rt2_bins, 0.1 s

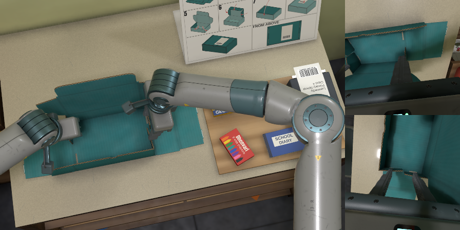R 648 -37 76, 0 18 -98, 100 0 0, 60. L 660 187 102, 22 -9 -97, 2 100 -9, 0. Base. Camera 255 -6 1324, 31 -7 -95, -22 -97 0

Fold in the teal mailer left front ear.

0 128 128 128 128 128 128 133 111 137 129 111 137 127 255 128 128 128
